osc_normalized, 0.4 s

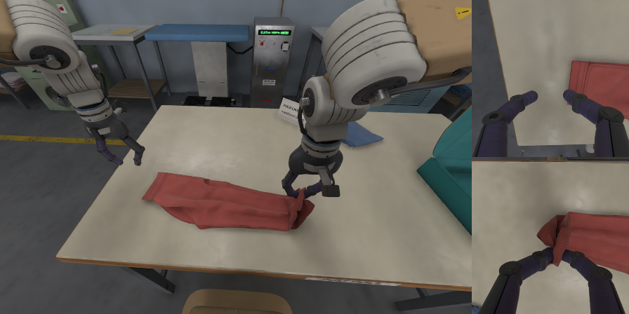R 351 -140 101, 0 -11 -99, 0 99 -11, 0, tips 0 -1 144, 0 16 145. L 434 325 95, 0 0 -100, 0 -100 0, 34, tips 0 26 146, 0 -25 147. Base. Camera 116 6 454, 70 4 -71, 6 -100 0

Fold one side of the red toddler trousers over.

[0.000, -0.025, -0.004, 0.007, 0.000, 0.000, 1.00, 0.000, 0.000, 0.000, 0.000, 0.000, 0.000, 0.000, -0.024, 0.009, 0.006, 0.000, 0.000, 0.45, 0.000, 0.000, 0.000, 0.000, 0.000, 0.000, -0.001, 0.090, 0.000]
